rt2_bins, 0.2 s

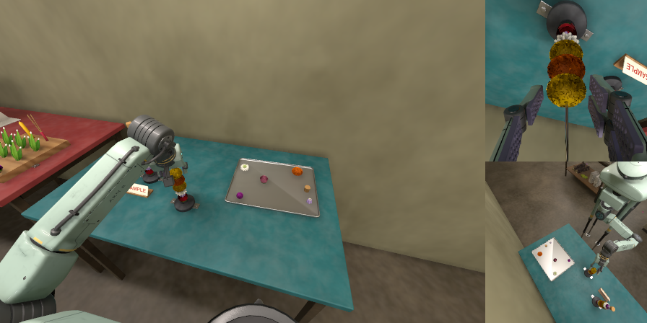R 666 300 181, 46 20 -86, -41 91 0, 54. Base. Head 8 39. Camera 241 11 599, 77 10 -63, 13 -99 0

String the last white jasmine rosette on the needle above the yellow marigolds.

0 128 128 128 128 128 128 128 128 128 128 128 128
